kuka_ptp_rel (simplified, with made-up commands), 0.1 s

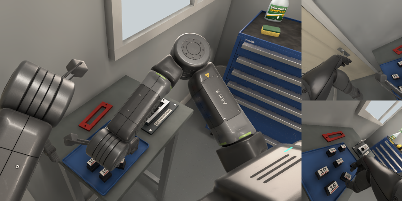R joints -46 147 60 121 97 -103 157, 412 -218 58, 0 0 -100, 17 -98 0, 17, tips 15 24 125, 15 70 126, 6 43 74, -10 40 66, -22 39 60. L joints 123 6 -72 79 74 -103 69, 517 -48 268, 0 0 -100, -100 0 0, 96, tips 15 12 123, 21 -106 124, 4 -106 125, -13 -107 122, -28 -104 102. Torso joints 189. Camera 211 113 662, 24 -69 -68, -92 -38 6

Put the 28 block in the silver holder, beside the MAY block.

R: PTP_REL {A1 -0.12, A2 -0.01, A3 -0.15, A4 0.13, A5 -0.16, A6 0.15, A7 0.16}
R: GRIP(15.5)
R: SET_thumb({thumb_x -0.1, thumb_y 2.4, thumb_z 0.0})
R: SET_index({index_x 0.4, index_y -2.9, index_z 0.1})
